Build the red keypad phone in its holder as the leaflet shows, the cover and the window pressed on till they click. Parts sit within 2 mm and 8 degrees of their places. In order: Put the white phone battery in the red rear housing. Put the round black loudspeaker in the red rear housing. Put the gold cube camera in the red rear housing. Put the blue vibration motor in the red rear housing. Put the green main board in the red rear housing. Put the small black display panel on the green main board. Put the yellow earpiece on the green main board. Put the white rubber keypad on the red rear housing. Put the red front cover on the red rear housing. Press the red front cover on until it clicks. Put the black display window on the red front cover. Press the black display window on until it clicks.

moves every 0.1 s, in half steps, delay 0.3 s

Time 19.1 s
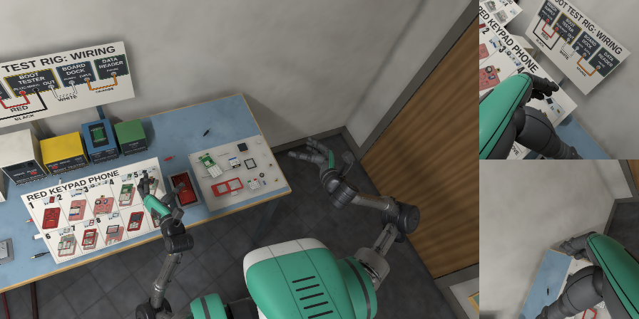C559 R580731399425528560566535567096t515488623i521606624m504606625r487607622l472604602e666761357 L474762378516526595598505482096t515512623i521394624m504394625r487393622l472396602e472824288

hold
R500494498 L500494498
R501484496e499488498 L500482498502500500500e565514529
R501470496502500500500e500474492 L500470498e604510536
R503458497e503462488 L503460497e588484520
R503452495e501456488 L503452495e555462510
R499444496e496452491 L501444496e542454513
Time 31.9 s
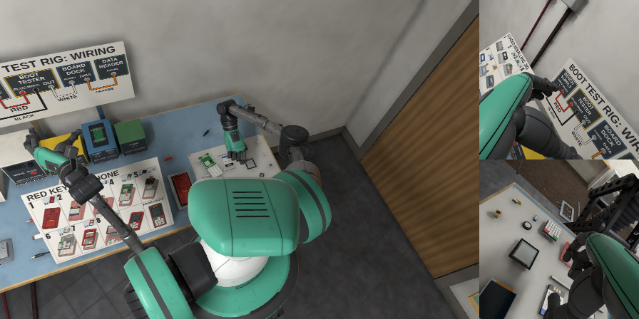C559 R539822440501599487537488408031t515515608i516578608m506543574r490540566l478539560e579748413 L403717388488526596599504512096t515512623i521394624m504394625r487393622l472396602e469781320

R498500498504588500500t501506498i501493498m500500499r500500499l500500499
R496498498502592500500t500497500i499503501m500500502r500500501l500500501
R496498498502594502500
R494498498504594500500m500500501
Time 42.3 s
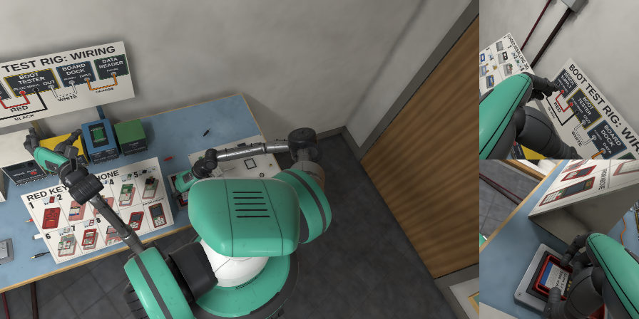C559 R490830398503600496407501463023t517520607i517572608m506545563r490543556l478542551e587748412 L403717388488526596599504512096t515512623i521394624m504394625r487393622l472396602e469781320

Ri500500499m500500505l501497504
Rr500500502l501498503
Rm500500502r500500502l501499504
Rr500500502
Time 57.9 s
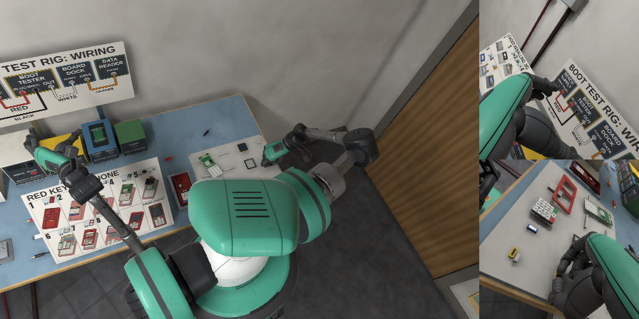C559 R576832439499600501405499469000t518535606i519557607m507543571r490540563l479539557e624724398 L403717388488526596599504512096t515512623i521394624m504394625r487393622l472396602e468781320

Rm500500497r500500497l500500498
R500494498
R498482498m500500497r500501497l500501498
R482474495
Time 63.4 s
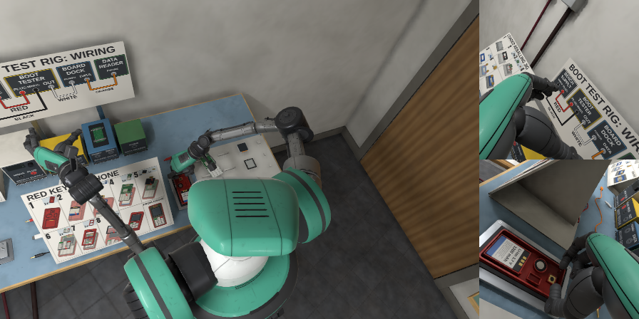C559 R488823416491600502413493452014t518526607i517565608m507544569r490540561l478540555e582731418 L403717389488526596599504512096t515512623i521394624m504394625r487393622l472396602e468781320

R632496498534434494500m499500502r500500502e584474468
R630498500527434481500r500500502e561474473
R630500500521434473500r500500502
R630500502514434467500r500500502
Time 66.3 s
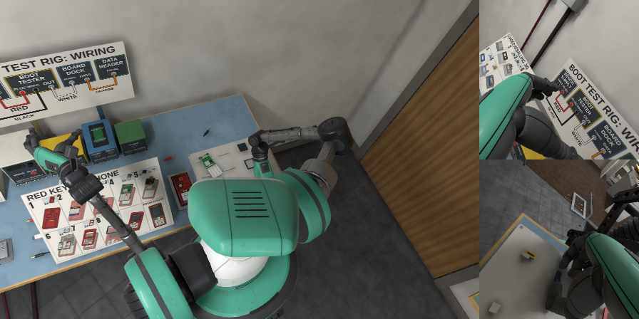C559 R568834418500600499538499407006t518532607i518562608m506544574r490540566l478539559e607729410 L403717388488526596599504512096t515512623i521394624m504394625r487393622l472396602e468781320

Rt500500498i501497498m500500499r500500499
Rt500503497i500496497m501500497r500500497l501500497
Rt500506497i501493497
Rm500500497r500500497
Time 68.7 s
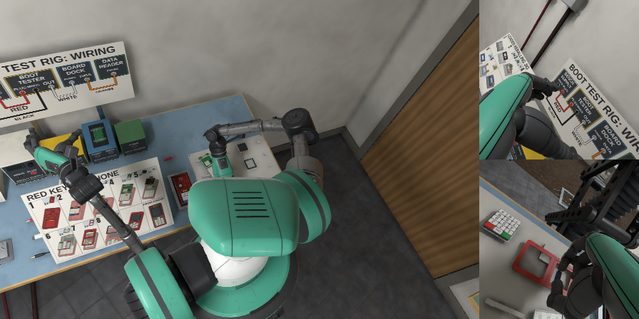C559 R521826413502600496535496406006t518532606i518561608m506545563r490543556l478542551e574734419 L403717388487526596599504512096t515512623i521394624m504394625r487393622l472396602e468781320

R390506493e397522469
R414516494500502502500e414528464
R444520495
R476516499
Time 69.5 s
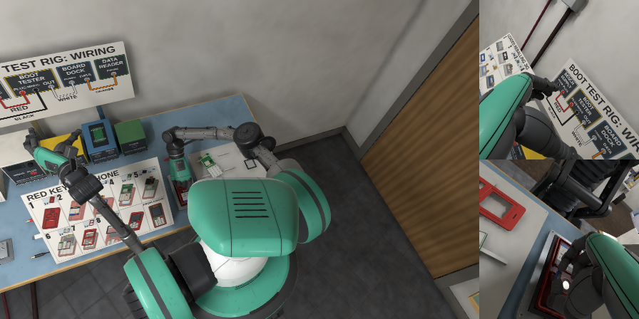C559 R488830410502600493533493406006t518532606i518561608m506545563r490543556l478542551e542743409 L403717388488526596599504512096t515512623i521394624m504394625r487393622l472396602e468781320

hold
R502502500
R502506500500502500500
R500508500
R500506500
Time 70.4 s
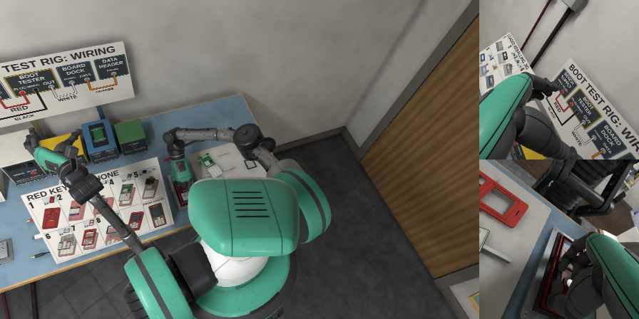C559 R488831410501600494532494406006t518532606i518561608m506545563r490543556l478542551e542744409 L403717388488526596599504512096t515512623i521394624m504394625r487393622l472396602e468781320

Rt500499500i500501500
Rt500498500
Ri500502500
hold
hold
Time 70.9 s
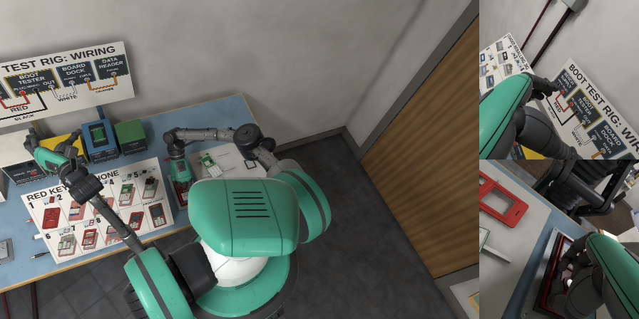C559 R488831410501600494532494406006t518532606i518561608m506545563r490543556l478542551e542744409 L403717388488526596599504512096t515512623i521394624m504394625r487393622l472396602e468781320

hold
R500494500t500498500
R500488500
R500482500t500499500i500501500m500500502r500499501l500499501
R500482500t500501500m500499506r500499502
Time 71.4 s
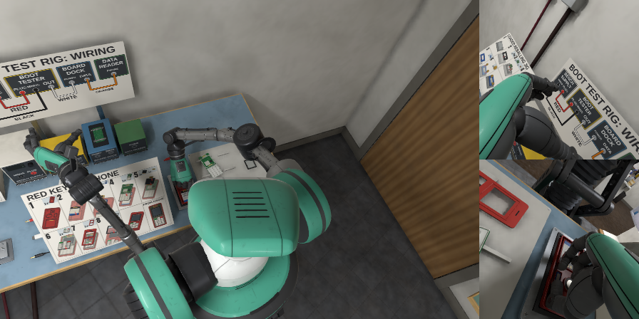C559 R488831410501600494532494406008t518530606i518562608m506545563r490543556l478542551e542744409 L403717388488526596599504512096t515512623i521394624m504394625r487393622l472396602e468781320

R500486500m500498507r500498506l501498505
R500490500m500499507r500499504l501499504
Rm500500506r500498507l500500505
Rr500499505l500499504
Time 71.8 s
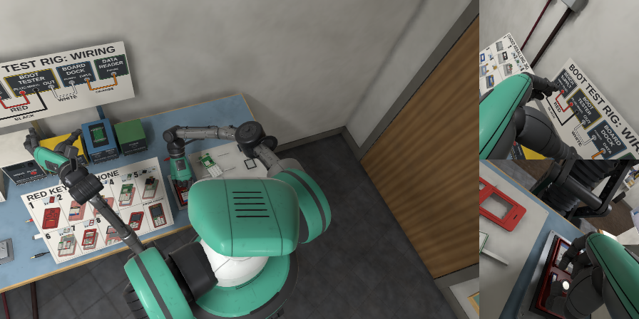C559 R488828411501600494532494406008t518530606i518563608m506544568r490542558l478541552e543742410 L403717388488526596599504512096t515512623i521394624m504394625r487393622l472396602e468781320

Rl500499504
Rm500500501r500500502
R500496500t500497500i500503499
R500484500t499492501i499508499
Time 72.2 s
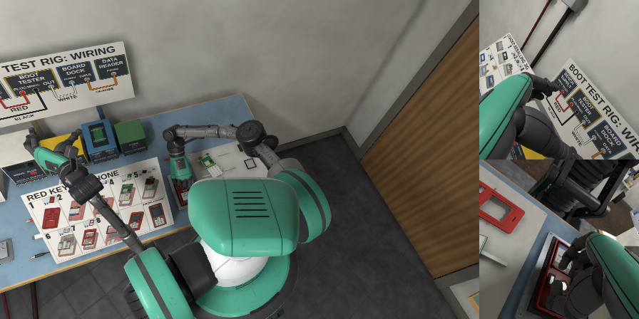C559 R488827411501600494532494406008t518531606i518564608m506543573r490540565l478539558e544742410 L403717388488526596599504512096t515512623i521394624m504394625r487393622l472396602e468781320

R504474502502504502500t498487501i498513500
R518472509509520512500t497489502i498512500e568466535
R531476520519538525500t499492500e622456544
R547484532524560537500e662460536
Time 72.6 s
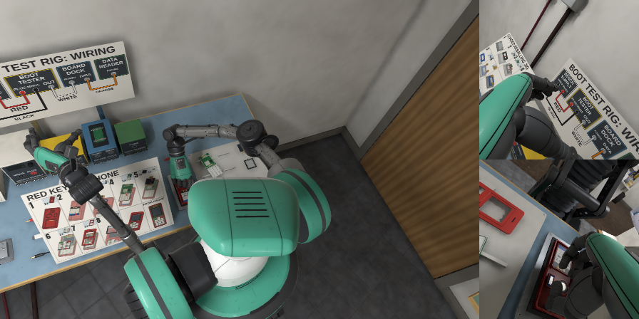C559 R488825411501600494532494405015t517526607i517568607m506543574r490540566l478539559e546740412 L403717388488526596599504512096t515512623i521394624m504394625r487393622l472396602e468781320

R556490541524576541500i500501500e682470513
R560494545512582535500t500499500e663484492
R556498547499584522500e625492480
R552504551484584505500e583496480
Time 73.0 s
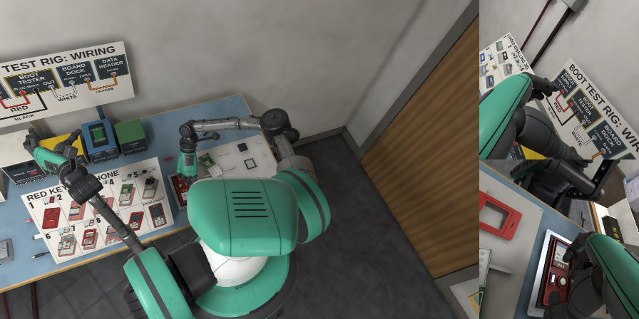C559 R495821417482598512498512401030t516516607i516578608m506543574r490540566l478539560e576732419 L403717389488526596599504512096t515512623i521394624m504394625r487393622l472396602e468781320

R547508554472582491500
R538522550465568480500
R528532537465550478500
R515528521477528485500
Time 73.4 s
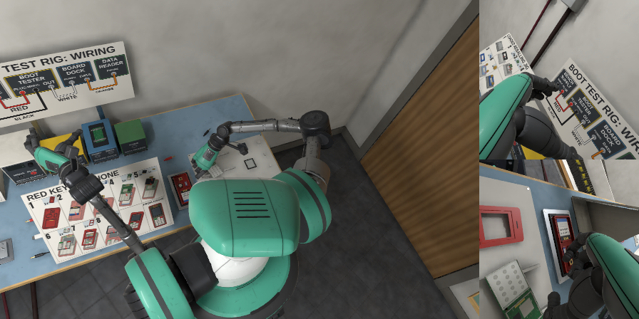C559 R508821429486597519434505425031t516515607i516578608m506543574r490540566l478539560e595731415 L403717388488526596599504512096t515512623i521394624m504394625r487393622l472396602e468781320

R506518508488510491500
R500508500
hold
hold
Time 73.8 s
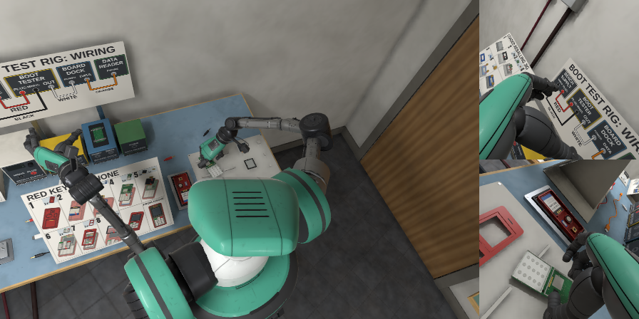C559 R512826434500600502418501443031t516515607i516578608m506543574r490540566l478539560e592734416 L403717389488526596599504512096t515512623i521394624m504394625r487393622l472396602e468781320

hold
R500508500
R500518500
R500520500
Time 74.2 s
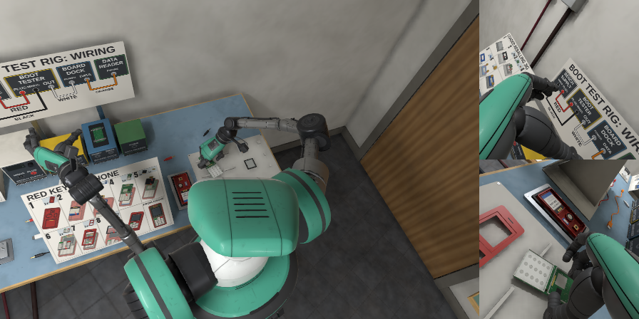C559 R512827434500600502418501443031t516515607i516578608m506543574r490540566l478539560e591734416 L403717388488526596599504512096t515512623i521394624m504394625r487393622l472396602e468781320

R498516500
R500512500
R502508500
R500504500
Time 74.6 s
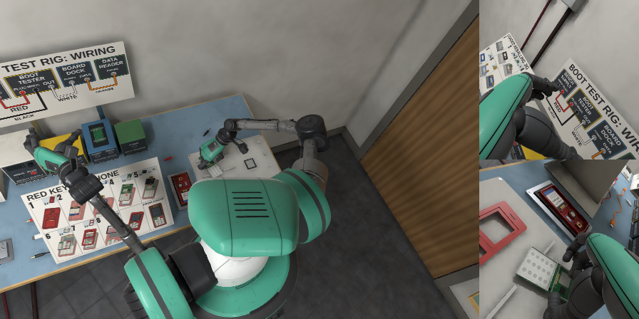C559 R512831434500600502418501443031t516515607i516578608m506543574r490540566l478539560e590736416 L403717388488526596599504512096t515512623i521394624m504394625r487393622l472396602e468781320

hold
hold
hold
Rt501505499i501495500
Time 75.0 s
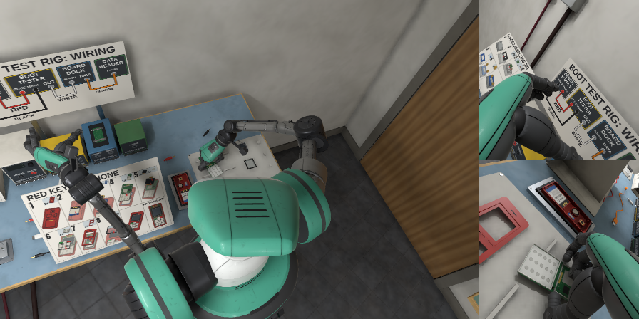C559 R512832434500600502418501443031t516515607i516578608m506543574r490540566l478539560e590737416 L403717388488526596599504512096t515512623i521394624m504394625r487393622l472396602e468781320

hold
Ri501495500
Rt500501500i500499500
Rt500503499i500496498m500500499r500500499l501500499
Rt500506499i501494498m500500497r500500497l501500497
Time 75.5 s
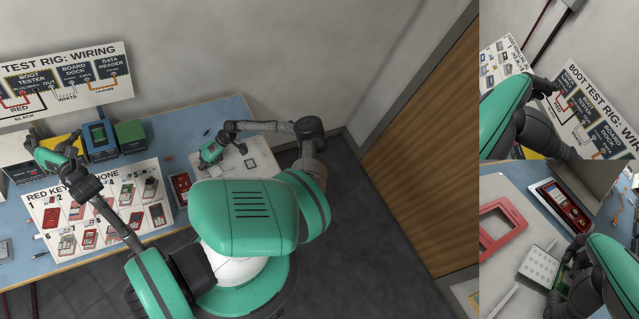C559 R512832434500600502418501443027t517518607i517576608m506543574r490540566l478539560e590737416 L403717388488526596599504512096t515512623i521394624m504394625r487393622l472396602e468781320

Ri501493498
Rt500507498i501492498m500500497r500500497
Rm500500497r500500497l501501497
Rm500500497
Rm500500497r500500497
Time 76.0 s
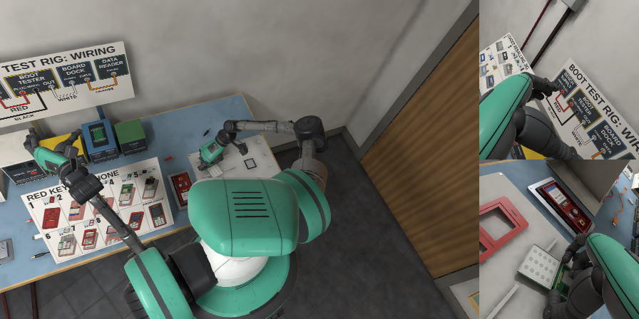C559 R512832434500600502418501443027t517518607i517576608m507543571r490540563l479539557e590737416 L403717388488526596599504512096t515512623i521394624m504394625r487393622l472396602e468781320

R500492500m500500497r500500497l500500498
R500478500e506482502
R490468490500502500500t499506498m500500497r500501497l500500498
R475468471500506500500
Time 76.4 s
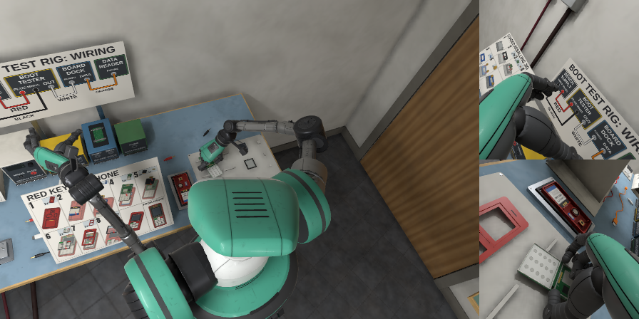C559 R512832434500600502418501443027t517518607i516576608m507543568r490540560l479540554e590737416 L403717388488526596599504512096t515512623i521394624m504394625r487393622l472396602e468781320

R454476448498512500500
R435484429498516500500m500501498r499501499l500501499e482486507
R428492416500518500500e463482512
R424496416500518502500e451478514
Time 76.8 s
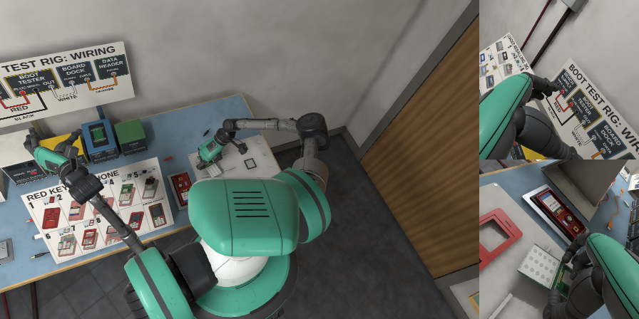C559 R509826430500600502416501445027t517518607i516576608m507544564r491541557l479540552e591733416 L404717388488526596599504512096t515512623i521394624m504394625r487393622l472396602e468781320

R432502425500518502500r500502499l500501499
R447508439500514500500
R468510460498508500500
R487510481498504502500
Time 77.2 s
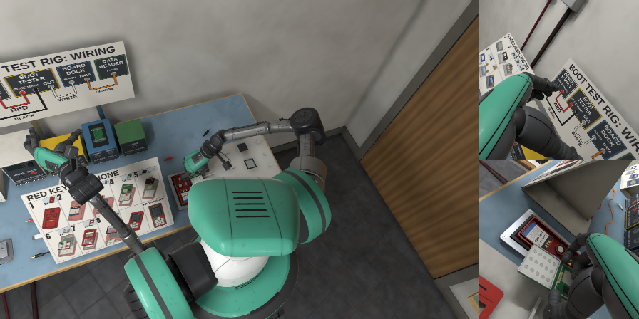C559 R493825413500600501410500456027t516518607i516576608m507544563r490541556l478541551e581728419 L403717388487526596599504512096t515512623i521394624m504394625r487393622l472396602e468781320

R498508496500502502500
hold
R500500500
hold
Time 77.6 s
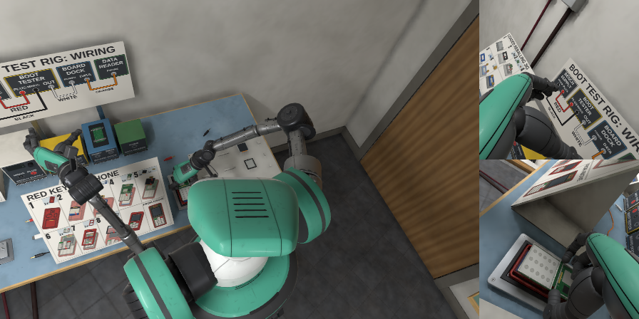C559 R487827406500600500408500462027t516518607i516576608m507544563r490543556l478542551e575728420 L403717388488526596599504512096t515512623i521394624m504394625r487393622l472396602e468781320

hold
R500504500
R502508500498500500500
R502510500
R500510502
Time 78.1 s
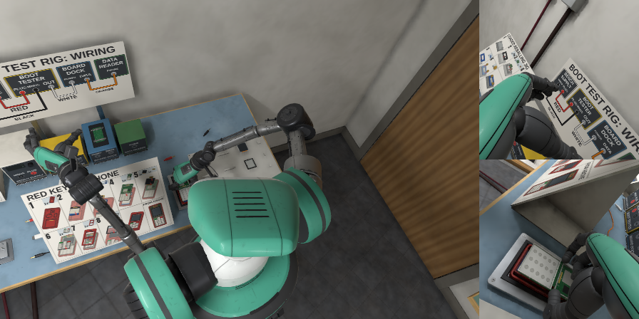C559 R487827406499600500408500462027t516518607i516576608m507544563r490543556l478542551e575728419 L403717388488526596599504512096t515512623i521394624m504394625r487393622l472396602e468781320

hold
R500504500
hold
hold
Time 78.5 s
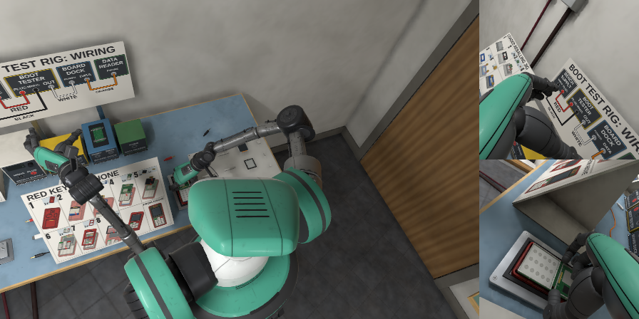C559 R487829406500600499408499462027t516518607i516576608m507544563r490543556l478542551e575731419 L403717388488526596599504512096t515512623i521394624m504394625r487393622l472396602e468781320

hold
Rt500503499i501496499
Rt500501500i500499500
Rt500499500i500501500
Rt499498501i499502500
Ri499503500
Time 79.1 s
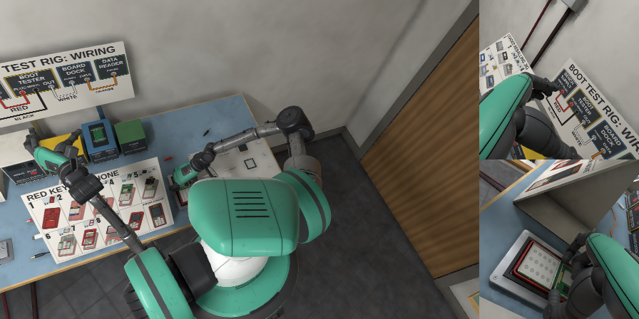C559 R487830406499600500408499462027t516518607i516576608m507544563r490543556l478542551e575731419 L403717388488526596599504512096t515512623i521394624m504394625r487393622l472396602e468781320

Rt500498501m500499505r500499502l500499501
Rt500499500i500501500m500499506r500498506l500498505
Rm500500506r500499504l500498504
Rm500500505r500499503
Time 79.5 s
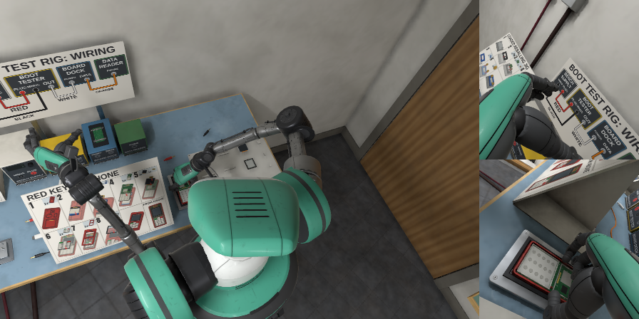C559 R487830406499600500408499462030t516517608i516579608m507544563r490543556l478542551e575731419 L403717388488526596599504512096t515512623i521394624m504394625r487393622l472396602e468781320

Rm500500504r500500502l501500502
Rt500499500m500500504
Rr500500502
Rm500500502r500500502l500500502
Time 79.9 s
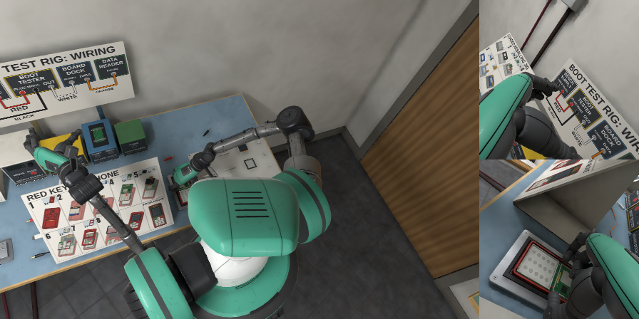C559 R487830406499600500408499462030t516516608i516579608m507544570r490541560l478540555e575731419 L403717388488526596599504512096t515512623i521394624m504394625r487393622l472396602e468781320

R500490500t500501500i500498500r500499504l500499503
R500472500500500502500t500504500i501496499m500500499r500499502l500500502
R516462511506500506500t500501500i500499500m500500501r500499502l500500502
R541464530513500515500t500503500i500498500m500500499r500500499l501500500e566476495
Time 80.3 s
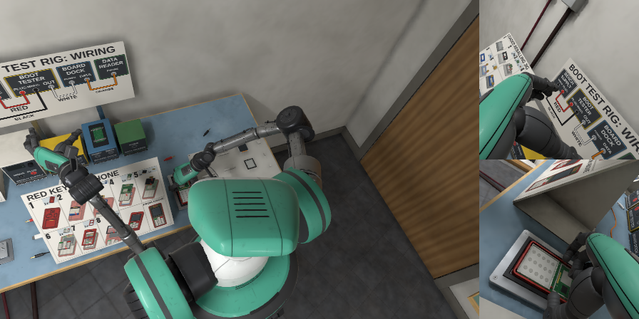C559 R487830406500600500408499462031t516515608i516579608m507544574r490541563l479540557e575730419 L403717388488526596599504512096t515512623i521394624m504394625r487393622l472396602e468781320

R568470551521500523500t500499499i500501500m500500501r500500501l500500501e597482485
R593478573529502525500
R606488585531502520500l500500501
R608496591528502509500
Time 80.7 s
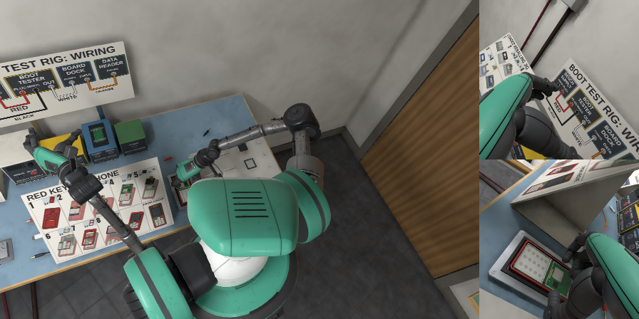C559 R494822413489599509408494461027t516518608i516576608m507544573r490540565l479539559e588725418 L403717388488526596599504512096t515512623i521394624m504394625r487393622l472396602e468781320

R608502593518502499500
R606502595508502490500
R605504599495502484500e523494485
R603506601479502479500e494494506
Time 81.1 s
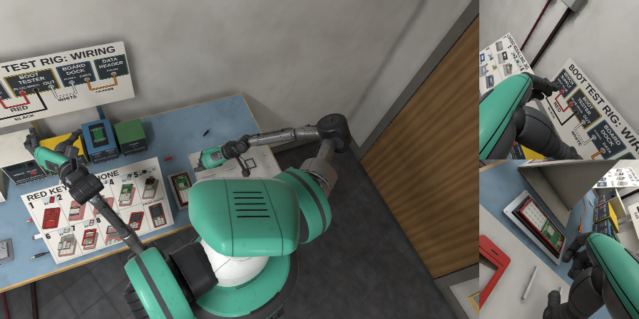C559 R514820430481594527408493461029t516517607i516577608m507544574r490540566l479539560e612728408 L404717388488526596599504512096t515512623i521394624m504394625r487393622l472396602e468781320

R592514592469502478500
R572528578465500482500
R546532550469500488500
R519522523480500493500
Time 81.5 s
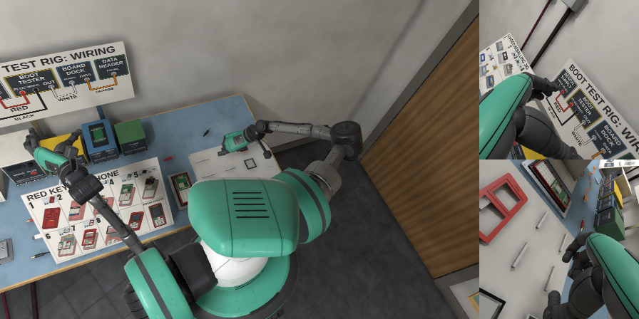C559 R540822453495598516407501463029t516517607i516577608m507544574r490540566l479539560e612728407 L404717388488526596599504512096t515512623i521394624m504394625r487393622l472396602e468781320

R504512506
hold
R500500498500500498500
hold
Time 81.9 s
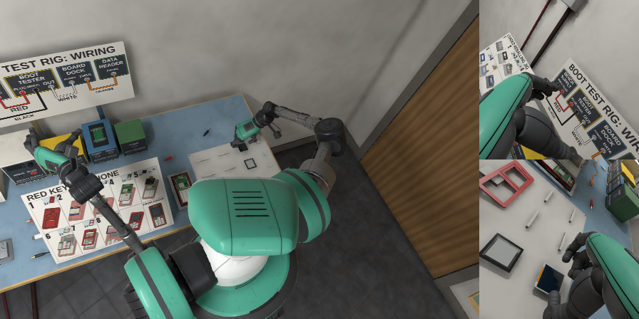C559 R546827459499600501407500463029t516517607i516577608m507544574r490540566l479539560e603733412 L403717389488526596599504512096t515512623i521394624m504394625r487393622l472396602e468781321

hold
R500510500
R500518500
R500520500
